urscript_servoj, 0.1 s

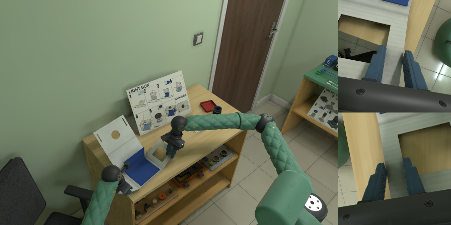R joints 90 33 -84 102 -79 82 -35, 746 10 55, -7 27 -96, 97 25 0, 27. L joints 60 66 -47 120 -84 89 -25, 662 324 58, 9 -35 -93, -97 -26 0, 27. Torso joints 454. Base. Camera -107 644 1285, 62 -44 -65, -55 -84 5
servoj([1.5770, 0.5674, -1.4690, 1.7861, -1.3870, 1.4357, -0.6080]) # right
rq_move(192) # right
servoj([1.0388, 1.1542, -0.8185, 2.0918, -1.4683, 1.5577, -0.4391]) # left
rq_move(193) # left
set_torso([0.454])
set_base([0.000, 0.000, 0.0000])

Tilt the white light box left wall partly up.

servoj([1.6386, 0.5058, -1.5164, 1.7747, -1.4261, 1.5272, -0.5492]) # right
rq_move(208) # right
servoj([1.1228, 1.0809, -0.8711, 2.0845, -1.5273, 1.7183, -0.3671]) # left
rq_move(209) # left
set_base([0.000, 0.000, -0.0003])
